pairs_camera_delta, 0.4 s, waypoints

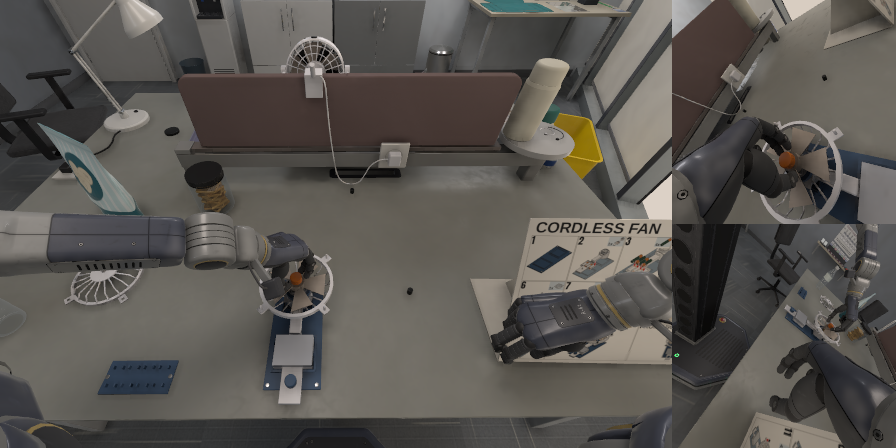R 302 209 470, 0 67 75, -100 0 0, 34, tips 15 22 125, 24 71 125, 6 71 125, -10 40 66, -21 39 60. L -85 113 605, 0 67 74, -71 52 -47, 31, tips 15 -24 124, 24 -70 126, 6 -69 126, -10 -40 66, -21 -39 60. Base. Head 0 48. Camera 623, 0 -67 -74

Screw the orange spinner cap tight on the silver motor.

R: position x=+0 y=+0 z=+0 grip=-1 thumb thumb_x=+0 thumb_y=+1 thumb_z=+0 middle middle_x=-1 middle_y=-1 middle_z=+1 ring ring_x=+0 ring_y=+0 ring_z=+0 little little_x=+1 little_y=+0 little_z=+0 | L: position x=+0 y=-1 z=+1 rotation rx=+0.2 ry=-26.4 rz=-29.7 grip=-1 thumb thumb_x=+0 thumb_y=+0 thumb_z=+0 index index_x=+0 index_y=+0 index_z=+0 middle middle_x=+0 middle_y=+0 middle_z=+0 ring ring_x=+0 ring_y=+0 ring_z=+0 little little_x=+0 little_y=+0 little_z=+0 | base forward=+0 left=+0 turn_left=+0.0 | head pan=-0.1 tilt=+0.0
